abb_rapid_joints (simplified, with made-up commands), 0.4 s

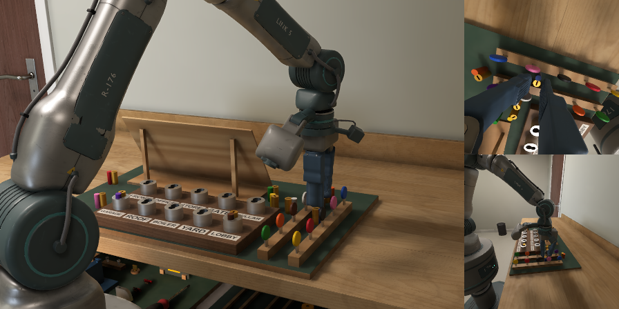R joints 0 27 102 0 51 -111, 569 -1 67, -1 0 -100, -94 -35 1, 20. Torso joints 114. Camera -228 -723 498, 61 74 -30, 76 -65 -5
MoveAbsJ [0.1,27.4,101.7,0.2,51.2,-111.0], v10, fine, tool0;
g_MoveTo 19.7;
Set_torso [114.2];

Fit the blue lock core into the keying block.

MoveAbsJ [0.0,28.3,102.3,0.1,49.5,-110.8], v10, fine, tool0;
